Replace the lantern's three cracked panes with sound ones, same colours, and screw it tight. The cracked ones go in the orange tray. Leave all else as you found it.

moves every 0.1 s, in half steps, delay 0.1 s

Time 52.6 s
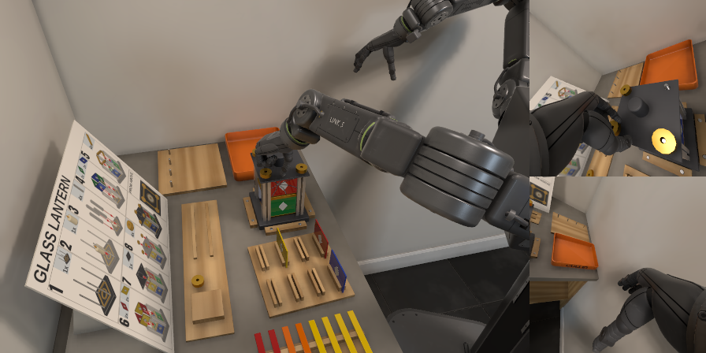C539 R568610492500600500415500553081t513490603i518589604m503590605r489590602l476588586e659563509 L502631417500600500585500448015t515479604i514439606m505464563r492467555l482467550e553571337

L491500442
Lt499500500i499510498
hold
Li499501500
hold
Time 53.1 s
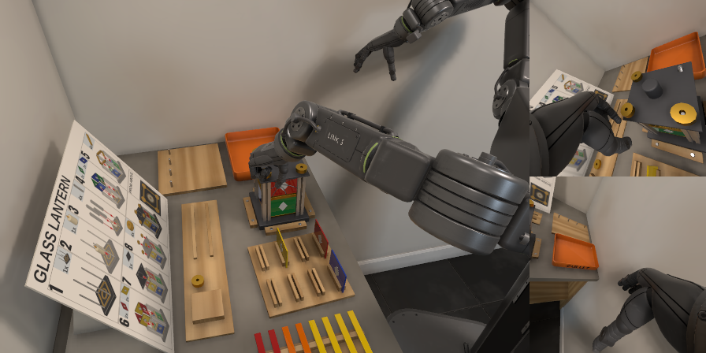C539 R568610491500600500415500553081t513490603i518589604m503590605r489590602l476588586e659563509 L500631408500600500586500448015t513480604i513442605m505464563r492467555l482467550e553572330

hold
hold
L503500495
hold
hold
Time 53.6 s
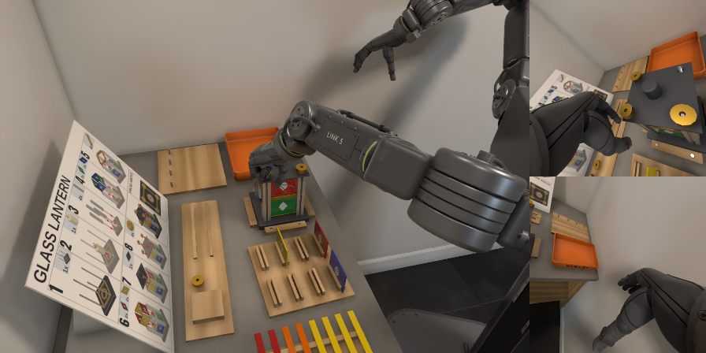C539 R568610491500600500415500553081t513490603i518589604m503590605r489590602l476588586e659563509 L500631408500600500586500448016t513480604i512440606m505464562r492467555l482467550e553572330

hold
L464500520
L437500538
L459500547e483514563
L507500548501500502500
L531496555
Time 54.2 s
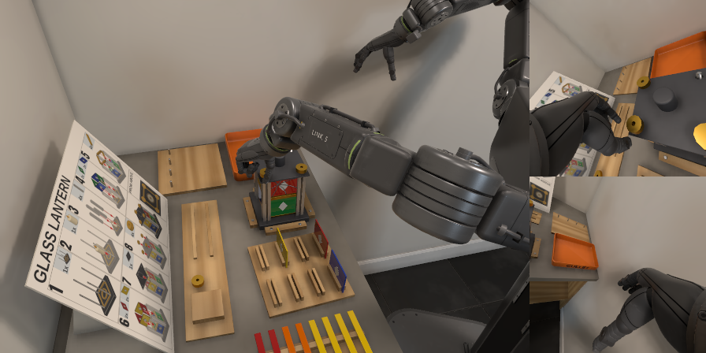C539 R568610492500600500415500553081t513490603i518589604m503590605r489590602l476588586e658563509 L492632413501600500586499448016t513480604i512440606m505464562r492467555l482467550e550575337

L534496558
L552496531t509497501
L567498493t510490500
L539500460e515480455
L495498447t500498500e505498463
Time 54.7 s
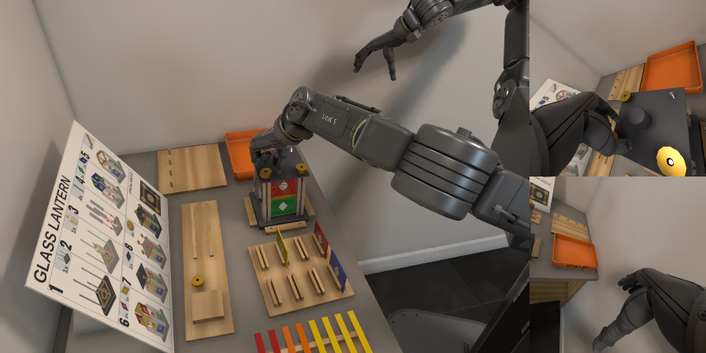C539 R568610492500600499415500553081t513490603i518589604m503590605r489590602l476588586e659564509 L501632421500600500586500448017t513482605i512440606m505464562r492467555l482467550e552572341

L475498437e501508460
L472500433t498501500e502512455
L452502463i499505499e491520490
L437500506i500511499e479528538
L464498539i500504499
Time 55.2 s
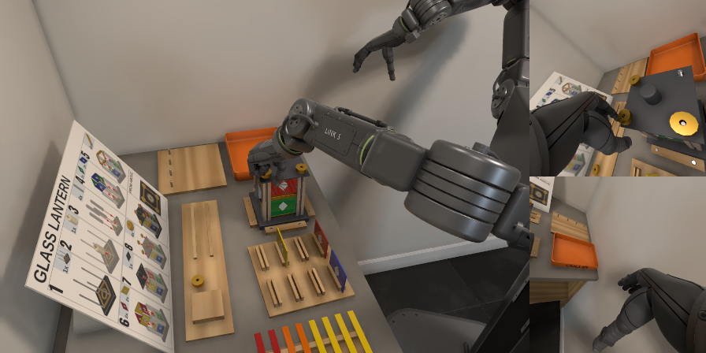C539 R568610492500600499415500553081t513490603i518589604m503590605r489590602l476588586e658563509 L498632410500600500586500448017t513480605i512438606m505464562r492467555l482467550e553572332

L510500551i500501500
L532498559
L532496559
L550496530t509496500
L566498491t511490500e519470475
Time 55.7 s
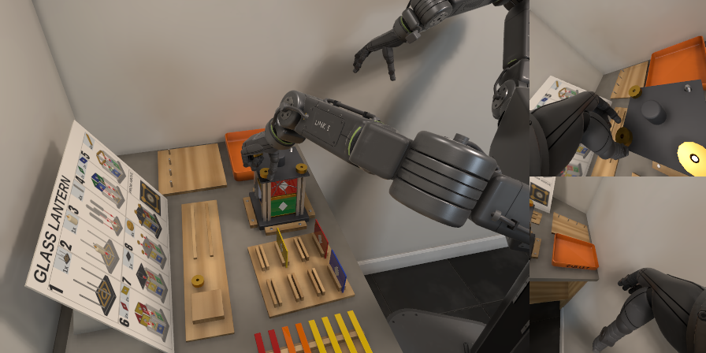C539 R568610491500600500415500553081t513490603i518589604m503590605r489590602l476588586e658564509 L496632419500600500586500448024t505489604i513441606m505464562r492467555l482467550e551573342

L539500460t505494500e517476456
L496498449t500499500
L476498439
L472500433
L452502461i499506499
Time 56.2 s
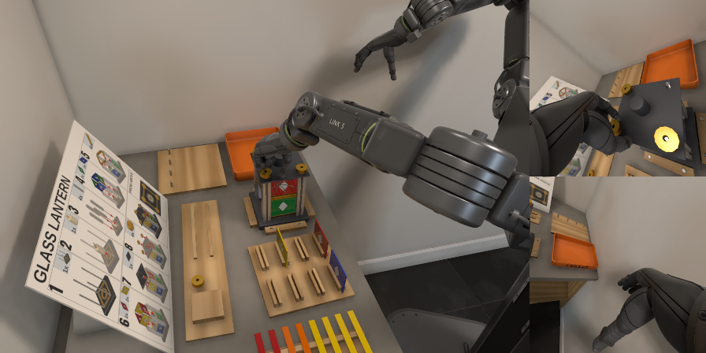C539 R569610492500600499415500553081t513490603i518589604m503590605r489590602l476588586e659563509 L501631416499600500585501448018t514480605i514435606m505464563r492467555l482467550e553571336

L436500504i499511499
L464498539i500504499e483516556
L510500551i500501500e495496548
L533498561e502488546
L532496559i500499500e501492548
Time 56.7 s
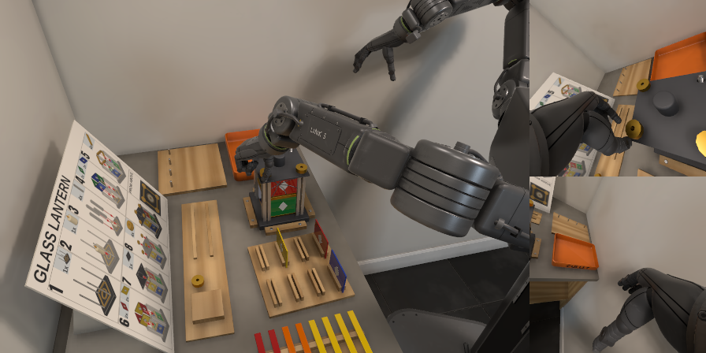C539 R568610491500600500415500553081t513490603i518589604m503590605r489590602l476588586e658564509 L493632415500600500586500448015t511481604i513442605m505464562r492467555l482467550e551574338

L550496530t509496500e507482516
L566498491t509490500e519470475
L539500460t503495500
L495498447t500499500
L473498437
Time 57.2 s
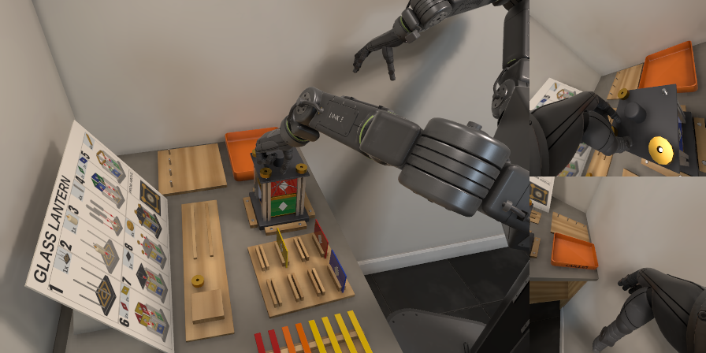C539 R568610492500600499415500553081t513490603i518589604m503590605r489590602l476588586e659564509 L503632419499600500586500448015t514480605i513441605m505464563r492467555l482467550e553569339

L473500435t499501500
L452502463i499507500
L439500507t499500500i500510499e479526538
L464498539i500504500e483514556
L509500552i499501500
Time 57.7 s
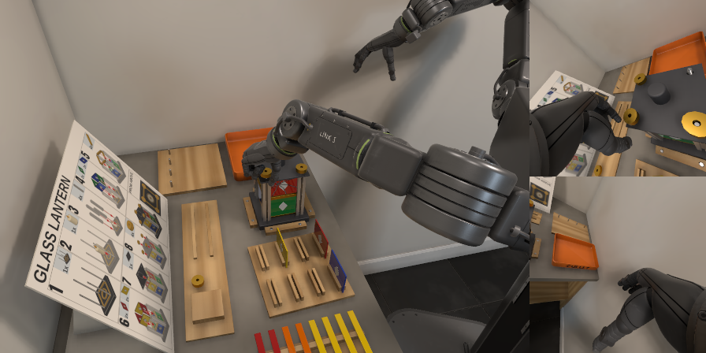C539 R568610491500600500415500553081t513490603i518589604m503590605r489590602l476588586e658563509 L494631410500600500586500448016t513481605i513441606m505464563r492467555l482467550e552573334

L530498560i500499500
L532496559
L549498528t507494500
L565500487t504491499e520470472
L538500456t501497500e517476455
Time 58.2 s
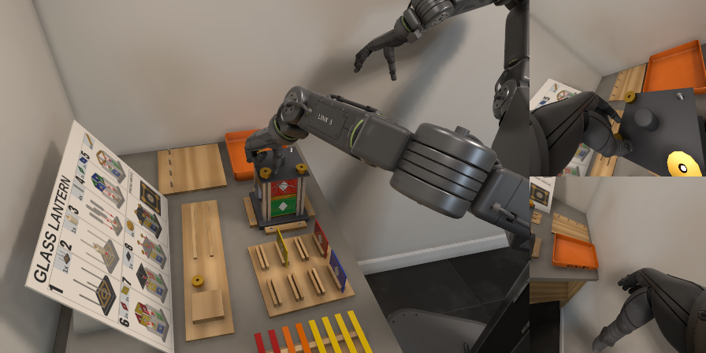C539 R568610491500600500415500553081t513490603i518589604m503590605r489590602l476588586e659563509 L498631422500600500586500448018t512483605i513441605m505464563r492467555l482467550e551572343

L497498446
L476498439
L473500435t499501500
L455500464i499509499
L437498508i500511499
